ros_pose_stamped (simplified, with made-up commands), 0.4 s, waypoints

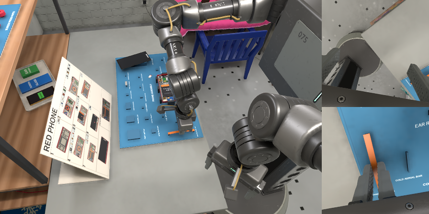R 428 -98 35, 0 0 -100, -8 -100 0, 9. L 402 189 245, 0 0 -100, 59 -81 0, 110. Base. Camera 623 349 836, -14 -58 -80, -97 23 0
right_pose: {position: {x: 0.4278, y: -0.0985, z: 0.0351}, orientation: {x: 0.999, y: -0.041, z: 0.000, w: 0.000}}
right_gripper: {position: 0.0091}
left_pose: {position: {x: 0.4017, y: 0.1894, z: 0.2446}, orientation: {x: -0.951, y: -0.308, z: -0.001, w: 0.001}}
left_gripper: {position: 0.1100}
base: {forward: 0.0000, left: 0.0000, turn_left: 0.000}

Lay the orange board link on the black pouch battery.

right_pose: {position: {x: 0.4276, y: -0.1367, z: 0.0641}, orientation: {x: 0.996, y: 0.093, z: 0.000, w: 0.001}}
right_gripper: {position: 0.0075}
left_pose: {position: {x: 0.4016, y: 0.1894, z: 0.2447}, orientation: {x: -0.951, y: -0.308, z: -0.001, w: 0.001}}
